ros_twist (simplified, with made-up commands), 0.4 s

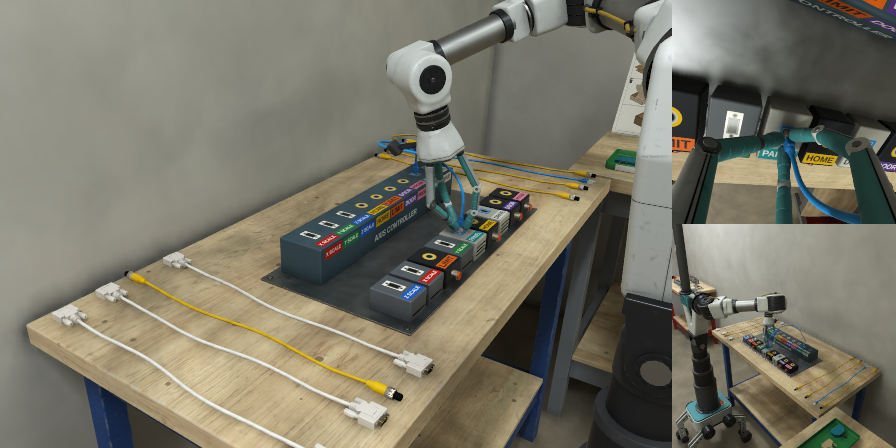R 390 -275 66, -19 -23 -95, -22 -94 27, 8, tips 0 -6 200, 11 7 202, -11 6 205. Base. Camera -15 709 532, 52 -75 -41, -82 -57 0

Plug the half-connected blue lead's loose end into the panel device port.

twist: {linear: {x: 0.000, y: -0.006, z: -0.001}, angular: {x: 0.46, y: -0.10, z: -0.05}}
gripper: {position: 0.000}
thumb: {thumb_x: 0.000, thumb_y: 0.000, thumb_z: 0.000}
index: {index_x: 0.000, index_y: 0.000, index_z: 0.000}
middle: {middle_x: 0.000, middle_y: 0.000, middle_z: 0.000}
cmd_vel: {linear: {x: 0.000, y: 0.000}, angular: {z: 0.000}}
